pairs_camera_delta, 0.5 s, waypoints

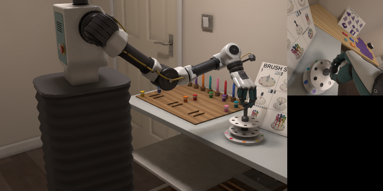R 426 34 1535, 2 95 32, 40 29 -87, 21, tips 14 28 124, 25 64 126, 6 64 125, -10 41 57, -22 41 51. Base. Camera 691, -3 -95 -32

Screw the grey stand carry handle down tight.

position x=+0 y=+0 z=+0 rotation rx=+0.5 ry=+22.4 rz=+7.8 grip=-15 thumb thumb_x=+3 thumb_y=+20 thumb_z=-7 index index_x=-2 index_y=-12 index_z=-4 middle middle_x=+0 middle_y=-10 middle_z=-5 ring ring_x=-1 ring_y=+1 ring_z=-1 little little_x=+0 little_y=+0 little_z=+0 | base forward=+0 left=+0 turn_left=+0.0
